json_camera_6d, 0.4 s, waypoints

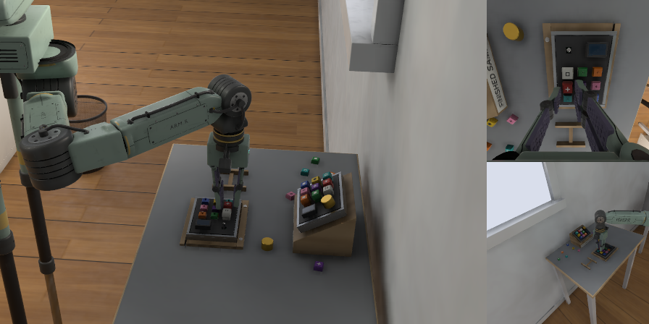R -33 77 1488, -2 85 53, -100 -6 6, 23. Base. Camera 1694, 2 -85 -52
{"arm": {"position": [-0.033, 0.077, 1.488], "rotation": [-0.087, 0.524, -0.848, -0.996, -0.062, 0.064], "gripper": 0.023}, "base": [0.000, 0.000, 0.000]}

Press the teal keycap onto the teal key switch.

{"arm": {"position": [-0.028, 0.062, 1.485], "rotation": [-0.095, 0.523, -0.847, -0.995, -0.066, 0.071], "gripper": 0.023}, "base": [0.000, 0.000, 0.000]}
